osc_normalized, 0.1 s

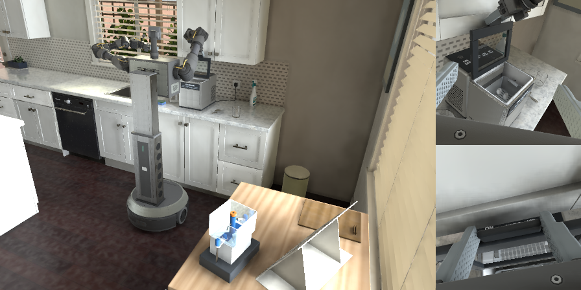R 712 -72 559, 71 -1 -71, -2 -100 0, 70. L 464 239 615, 51 -84 -21, -86 -52 0, 110. Base. Camera -2017 -1348 1016, 85 33 -42, 38 -93 4

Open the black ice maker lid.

[-0.005, 0.005, 0.019, 0.000, 0.000, 0.000, -0.16, 0.000, 0.000, 0.000, 0.000, 0.000, 0.000, -0.99, 0.000, 0.000, 0.000]
